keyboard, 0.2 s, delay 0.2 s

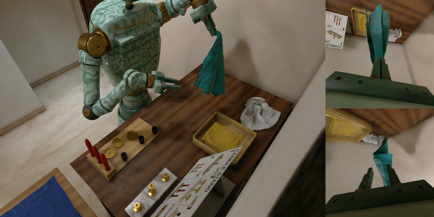R 52 619 756, 93 32 19, -20 -1 98, 38. L 204 396 821, 51 82 -27, 61 -13 78, 2. Base. Camera 897, -2 72 69, 100 2 0

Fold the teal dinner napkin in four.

R> d21 f2 w6 x8
